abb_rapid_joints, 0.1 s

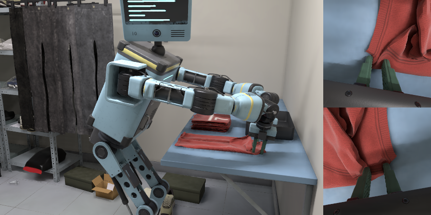R joints 108 12 -95 52 98 -81 -52, 612 -87 836, -12 12 -99, 99 3 -11, 25. L joints 103 3 -81 40 86 -86 -55, 628 58 835, -11 -14 -98, -99 1 11, 20. Torso joints 411. Base. Camera 567 -1427 1361, -29 93 -25, 96 29 0
T_ROB_R: MoveAbsJ [108.2,11.6,-94.9,52.3,97.6,-80.7,-51.6], vmax, fine, tool0;
T_ROB_R: g_MoveTo 25.0;
T_ROB_L: MoveAbsJ [103.1,3.4,-80.9,39.8,85.5,-85.9,-54.8], vmax, fine, tool0;
T_ROB_L: g_MoveTo 19.8;
Set_torso [411.4];
Set_base [0.0,0.0,0.0];

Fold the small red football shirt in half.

T_ROB_R: MoveAbsJ [107.9,11.4,-95.0,51.9,97.4,-80.4,-51.8], vmax, fine, tool0;
T_ROB_R: g_MoveTo 24.3;
T_ROB_L: MoveAbsJ [102.9,3.0,-81.0,39.0,85.6,-85.9,-55.3], vmax, fine, tool0;
T_ROB_L: g_MoveTo 18.9;
Set_base [-0.1,0.0,0.0];
